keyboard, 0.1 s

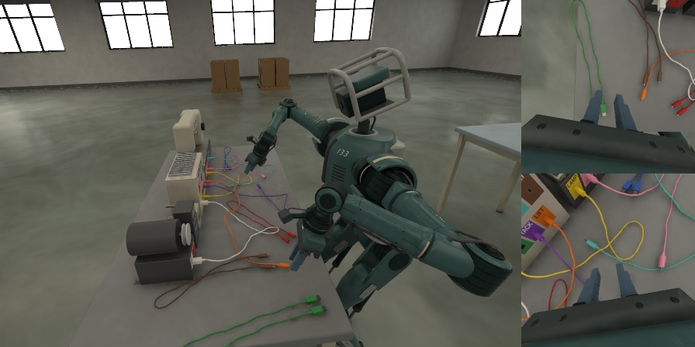R -73 568 1182, -43 85 29, 56 0 83, 29. L 71 513 520, -37 93 1, 6 1 100, 23. Base. Camera 672, -1 45 90, 100 3 0

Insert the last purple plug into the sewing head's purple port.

R> d10 f9 s8 i1 e8 j1
